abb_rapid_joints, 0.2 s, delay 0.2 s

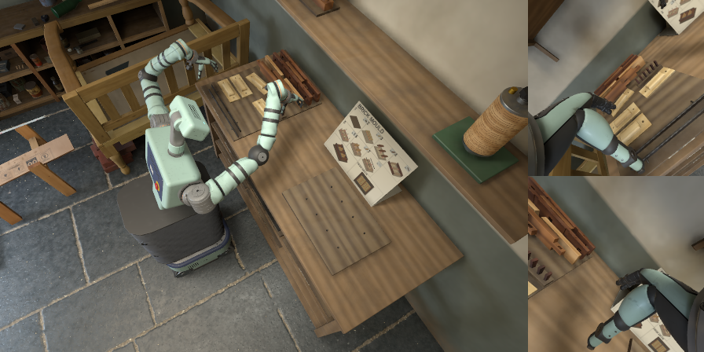R joints 113 15 -26 52 74 -125 80, 693 15 244, 0 0 -100, 100 4 0, 81, tips 13 -10 103, 18 89 104, 3 90 105. L joints 0 94 66 117 136 -118 75, 418 402 257, 3 -5 -100, -100 -5 -3, 81, tips 13 10 103, 18 -89 104, 3 -90 105. Torso joints 108. Base. Camera 113 -848 1388, 22 44 -87, 89 -45 0
T_ROB_R: MoveAbsJ [113.3,15.1,-25.6,51.8,74.2,-124.8,80.5], vmax, fine, tool0;
T_ROB_R: g_MoveTo 80.6;
T_ROB_R: Set_thumb [12.7,-10.4,103.3];
T_ROB_R: Set_index [17.8,89.1,104.2];
T_ROB_R: Set_middle [3.4,89.7,105.3];
T_ROB_L: MoveAbsJ [0.1,94.2,65.8,116.9,136.2,-118.4,75.1], vmax, fine, tool0;
T_ROB_L: g_MoveTo 80.6;
T_ROB_L: Set_thumb [12.7,10.4,103.3];
T_ROB_L: Set_index [17.8,-89.1,104.3];
T_ROB_L: Set_middle [3.5,-89.5,105.2];
Set_torso [108.2];
Set_base [0.0,0.0,0.0];

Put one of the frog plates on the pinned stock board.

T_ROB_R: MoveAbsJ [113.1,15.3,-25.4,52.2,74.3,-124.9,80.5], vmax, fine, tool0;
T_ROB_R: Set_thumb [12.6,-10.3,103.3];
T_ROB_R: Set_index [17.8,89.0,104.3];
T_ROB_R: Set_middle [3.4,89.6,105.3];
T_ROB_L: MoveAbsJ [0.0,94.5,65.8,117.0,136.3,-118.3,75.3], vmax, fine, tool0;
Set_base [-12.7,113.4,0.8];
